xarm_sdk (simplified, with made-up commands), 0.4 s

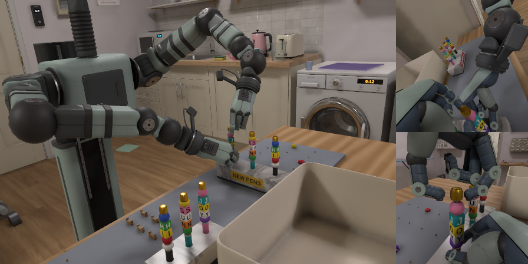R 540 106 67, -6 74 -67, 100 8 0, 1, tips 14 29 104, 14 47 105, 6 37 55, -8 35 49. L 540 106 141, -23 -14 -96, -53 85 0, 11, tips 14 -22 91, 15 -54 92, 5 -37 57, -8 -34 50. Base. Camera 1003 -509 410, -65 69 -32, 74 67 -8
right.set_servo_cartesian([539.7, 106.3, 66.6, 180.0, -48.1, 94.4])
right.set_gripper_position(10)
right.move_thumb(13.7, 28.8, 104.4)
right.move_index(13.6, 47.5, 105.0)
right.move_middle(5.6, 37.2, 55.5)
right.move_ring(-8.2, 35.2, 49.2)
left.set_servo_cartesian([540.2, 106.1, 141.3, 179.9, -15.4, -148.2])
left.set_gripper_position(112)
left.move_thumb(14.3, -22.1, 90.5)
left.move_index(14.5, -54.0, 92.2)
left.move_middle(5.3, -36.5, 56.5)
left.move_ring(-8.3, -34.0, 50.2)
base.move(0.0, 0.0, 0.0)

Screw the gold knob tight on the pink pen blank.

right.set_servo_cartesian([540.0, 105.4, 67.0, 179.9, -48.1, 94.4])
right.set_gripper_position(0)
right.move_thumb(12.6, 37.5, 101.4)
right.move_index(14.5, 39.5, 101.9)
right.move_middle(5.6, 38.2, 52.7)
right.move_ring(-8.2, 36.0, 47.9)
left.set_servo_cartesian([540.4, 106.4, 142.0, 179.9, -15.4, -148.1])
left.set_gripper_position(180)
left.move_thumb(14.1, -18.7, 90.5)
left.move_index(13.5, -60.0, 91.2)
left.move_middle(5.3, -36.5, 61.5)
left.move_ring(-8.2, -33.4, 55.0)
